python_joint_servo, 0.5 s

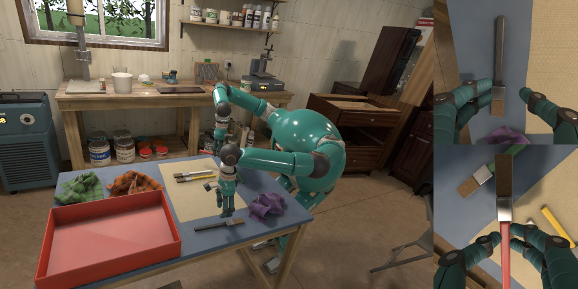R joints 137 58 -89 101 110 -85 22, 502 -84 91, 0 -1 -100, 67 74 0, 9, tips 0 -14 146, 12 13 147, -12 12 147. L joints 125 61 -84 61 -78 93 -68, 655 272 73, 0 0 -100, -10 -99 0, 36, tips 0 27 146, 12 -26 147, -12 -26 147. Torso joints 323. Base. Camera 1026 844 689, -43 -78 -46, -90 43 11
right.servo_j([2.393, 1.007, -1.560, 1.759, 1.915, -1.487, 0.392])
right.gripper.move(0.009)
right.move_thumb(0.000, -0.014, 0.146)
right.move_index(0.012, 0.013, 0.147)
right.move_middle(-0.012, 0.012, 0.147)
left.servo_j([2.174, 1.066, -1.469, 1.067, -1.362, 1.618, -1.192])
left.gripper.move(0.036)
left.move_thumb(0.000, 0.027, 0.146)
left.move_index(0.012, -0.026, 0.147)
left.move_middle(-0.012, -0.026, 0.147)
torso.move(0.323)
base.move(0.000, 0.000, 0.000)

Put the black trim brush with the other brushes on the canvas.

right.servo_j([2.340, 0.833, -1.520, 1.398, 1.876, -1.555, -0.145])
right.gripper.move(0.000)
right.move_thumb(0.000, -0.005, 0.142)
right.move_index(0.012, 0.006, 0.144)
right.move_middle(-0.012, 0.003, 0.144)
left.servo_j([2.129, 1.085, -1.471, 1.070, -1.375, 1.581, -1.219])
left.move_thumb(0.000, 0.026, 0.145)
left.move_index(0.012, -0.025, 0.146)
left.move_middle(-0.012, -0.025, 0.147)
